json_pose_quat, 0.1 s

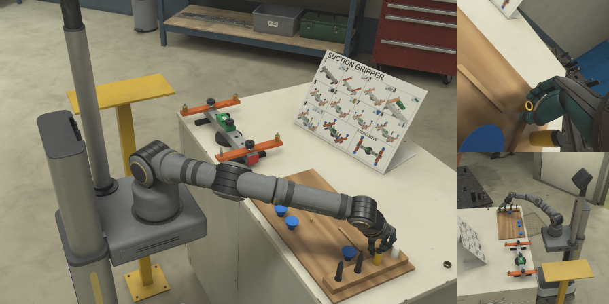R 539 -401 935, 0 0 -100, 100 5 0, 26, tips 13 20 105, 20 59 106, 6 58 105. Base. Camera -215 -1050 1885, 35 74 -57, 90 -43 1
{"arm": {"position": [0.539, -0.401, 0.935], "rotation": [0.000, -0.690, -0.724, -0.002], "gripper": 0.026, "thumb": [0.013, 0.020, 0.105], "index": [0.020, 0.059, 0.106], "middle": [0.006, 0.058, 0.105]}, "base": [0.000, 0.000, 0.000]}

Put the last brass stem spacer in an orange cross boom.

{"arm": {"position": [0.539, -0.401, 0.931], "rotation": [0.001, -0.688, -0.726, -0.002], "thumb": [0.013, 0.021, 0.105], "index": [0.020, 0.058, 0.106]}}
